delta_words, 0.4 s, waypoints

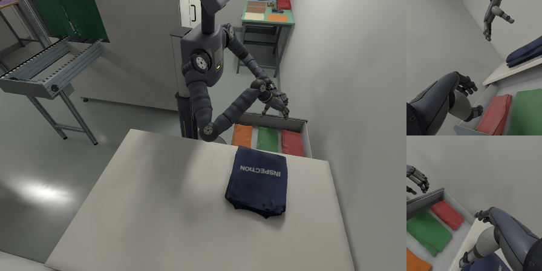R 375 723 777, 9 100 -1, 99 -9 -5, 96, tips 15 -13 123, 21 105 124, 4 106 126, -13 107 122, -28 103 103. L 511 880 1021, 19 69 -70, -25 72 64, 36, tips 15 -21 124, 21 -72 125, 4 -73 125, -12 -73 122, -28 -75 109. Base. Camera 1767, -1 75 66, 100 1 0

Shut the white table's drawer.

R down 9t500500500i500500500m500500500r500500500l500502499 L left 33 down 37 away 127 tipnear 10 cw 26 tipright 4 open 1t500501500i500500500m500500500r500501500l500500500 B500500500
